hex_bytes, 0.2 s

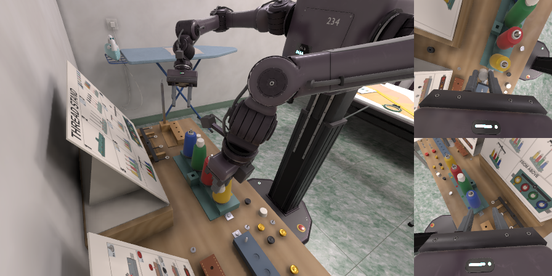R -72 342 664, 1 74 -67, -100 0 -2, 43. L 59 380 323, -15 98 15, 72 0 69, 23. Base. Camera 539, 4 60 80, 100 -7 0

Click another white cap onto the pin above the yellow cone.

8008008008008008009B390C91E6E2800800800FFF800800800
